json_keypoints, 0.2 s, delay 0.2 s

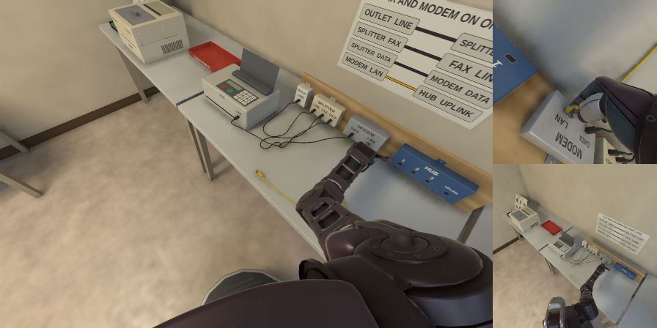R 437 -624 64, 53 -85 -7, -2 7 -100, 0, tips 8 36 104, 13 51 107, 5 38 53, -8 36 47, -18 35 43. Base. Head -19 55. Camera 118 -23 655, 54 -18 -82, -32 -95 0
{"arm": {"points": [374.4, -522.5, 71.8, 437.6, -625.0, 73.5, 437.2, -623.6, 53.6], "thumb": [8.4, 35.5, 104.3], "index": [12.6, 51.4, 107.3], "middle": [5.3, 37.5, 53.1], "ring": [-8.3, 36.1, 47.0], "little": [-18.4, 34.8, 43.0]}, "base": [0.0, 0.0, 0.000], "head": [-0.327, 0.964]}

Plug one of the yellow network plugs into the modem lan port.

{"arm": {"points": [378.9, -538.5, 83.1, 441.3, -641.3, 78.7, 440.6, -639.0, 58.9], "thumb": [16.1, 66.0, 87.8], "index": [20.7, 12.3, 86.2], "middle": [5.3, 37.5, 53.0], "ring": [-8.4, 36.4, 47.1], "little": [-18.2, 34.8, 43.1]}, "base": [0.2, 0.0, 0.000]}
